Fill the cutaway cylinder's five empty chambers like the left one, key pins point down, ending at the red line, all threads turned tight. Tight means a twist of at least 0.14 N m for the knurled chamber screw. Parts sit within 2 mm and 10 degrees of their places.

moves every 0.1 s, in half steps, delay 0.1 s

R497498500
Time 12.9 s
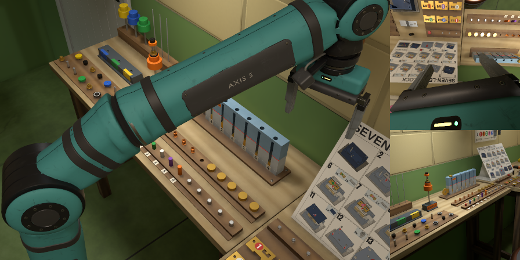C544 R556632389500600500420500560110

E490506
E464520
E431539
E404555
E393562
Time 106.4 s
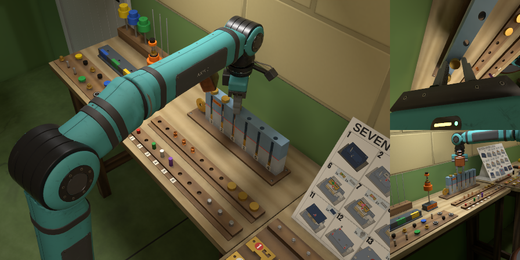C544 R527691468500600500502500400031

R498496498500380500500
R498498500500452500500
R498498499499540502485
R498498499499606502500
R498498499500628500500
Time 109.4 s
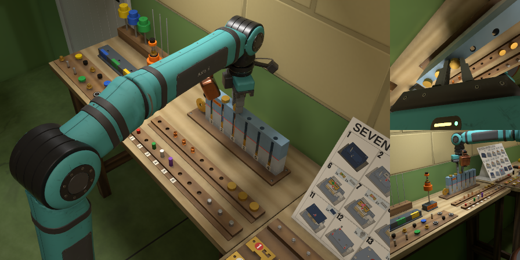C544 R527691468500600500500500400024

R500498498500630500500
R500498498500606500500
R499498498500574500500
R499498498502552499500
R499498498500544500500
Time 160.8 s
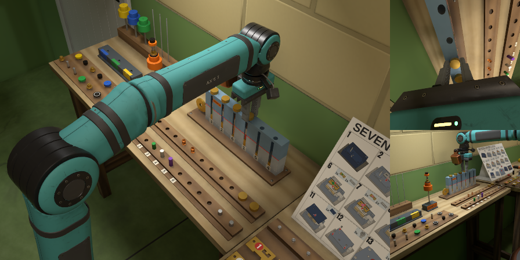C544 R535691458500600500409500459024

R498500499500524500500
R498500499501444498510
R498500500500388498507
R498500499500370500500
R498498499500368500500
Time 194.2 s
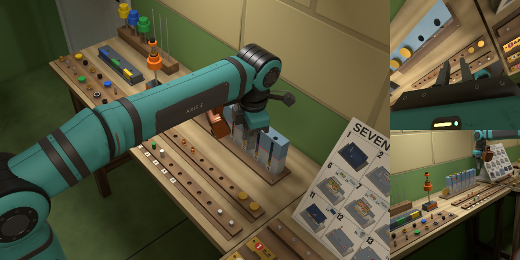C544 R528687424500600501526501403024

R436516398
R441536405
R448558416
R458580433
R468592450
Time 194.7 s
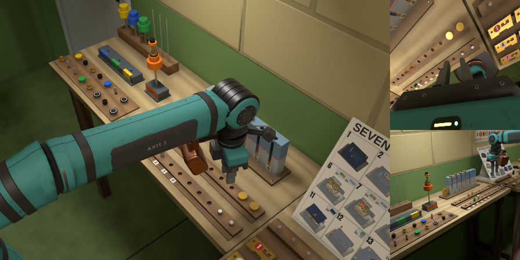C544 R515700403500600500526500403024

R480592468
R488582482
R496562493
R499542498
R499522498
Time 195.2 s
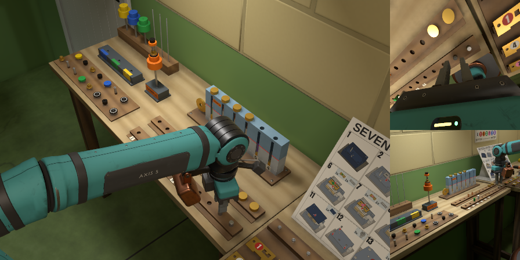C544 R513715400500600500526500403024

R498510499
R498502499
hold
hold
hold
R499512498
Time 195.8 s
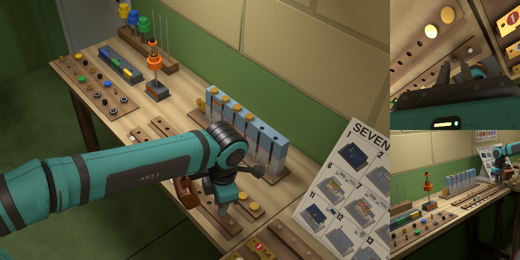C544 R513717400500600500526500403024

R499522498
R499526498
R498518499
hold
hold
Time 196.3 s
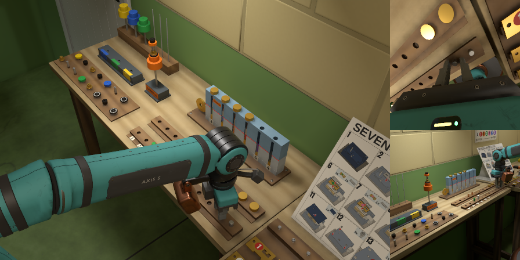C544 R513721400500600500526500403024

hold
R501498498500500500484
hold
hold
R498498499
R498488499
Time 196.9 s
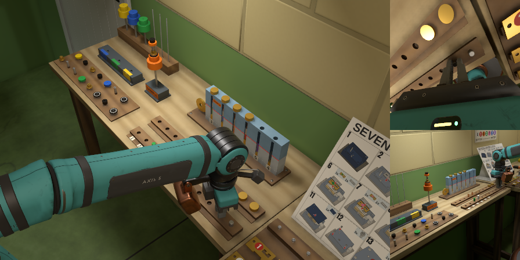C544 R513721400500600500526500403011

R498470499500500500496
R500442500500500500504
R501414502
R507394512
R516384527
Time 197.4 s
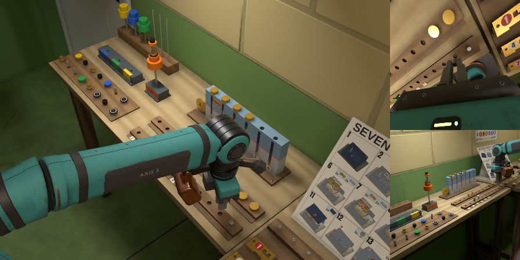C544 R513707401500600500526500403011

R527388545
R539400564
R549420581
R557442596
R563464604
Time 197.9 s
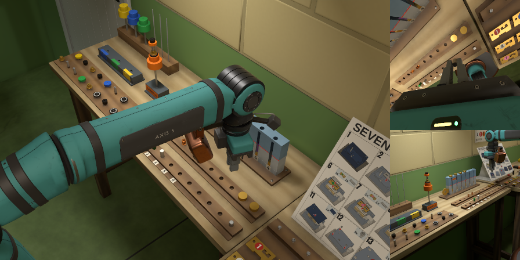C544 R522686416500600499526500403011

R566482609
R568492609
R566498609
R561502599
R550508586
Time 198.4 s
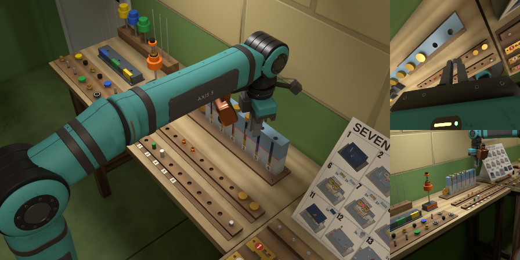C544 R539684442499600499526499403011

R534512559
R517516531
R505516512
R499512502
hold
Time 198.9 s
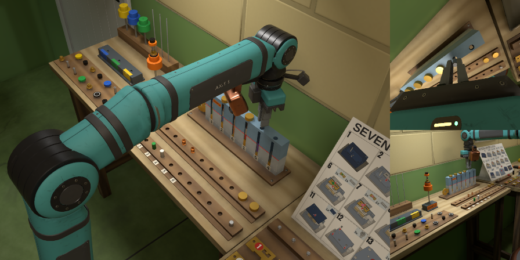C544 R543688448500600500526500403011

hold
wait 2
R499500498
R499502498
R498506499
R498508499
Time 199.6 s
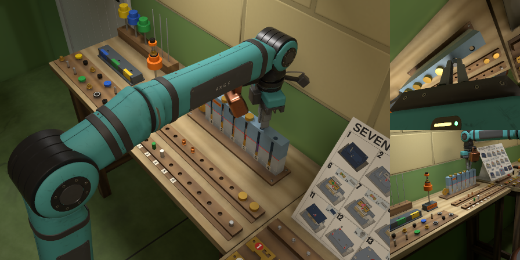C544 R543689448500600500526500403011

R498510499
R498512499
R496512499
R496508499
hold
